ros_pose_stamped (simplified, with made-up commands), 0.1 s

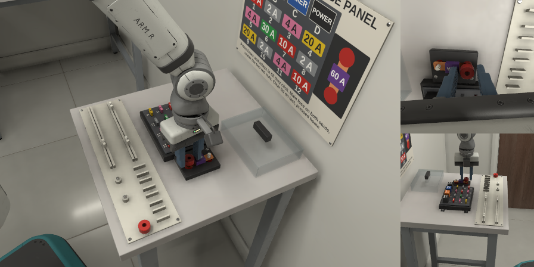R 494 -267 44, 1 0 -100, -98 19 -1, 31. Camera 153 -598 626, 51 46 -73, 70 -71 5
pose: {position: {x: 0.4940, y: -0.2666, z: 0.0438}, orientation: {x: -0.636, y: 0.772, z: -0.003, w: 0.003}}
gripper: {position: 0.0314}

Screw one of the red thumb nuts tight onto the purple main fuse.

pose: {position: {x: 0.4943, y: -0.2664, z: 0.0435}, orientation: {x: -0.821, y: 0.570, z: -0.002, w: 0.003}}
